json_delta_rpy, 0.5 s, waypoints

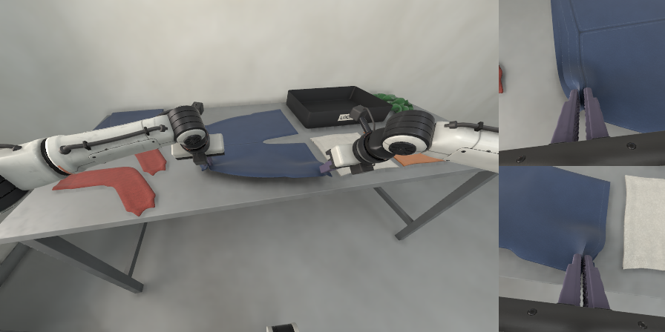R 513 -292 72, 54 5 -84, 8 -100 0, 5. L 600 94 59, 54 3 -84, 7 -100 0, 9. Base. Head -6 43. Camera 153 -8 444, 73 -7 -68, -10 -100 0

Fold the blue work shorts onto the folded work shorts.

{"right": {"position": {"x": -42.7, "y": -4.3, "z": 22.1}, "rotation": {"roll": -0.5, "pitch": 8.0, "yaw": 0.0}, "grip": 0.05}, "left": {"position": {"x": -46.1, "y": -2.8, "z": 11.5}, "rotation": {"roll": -0.5, "pitch": 7.9, "yaw": -0.1}, "grip": 0.04}}
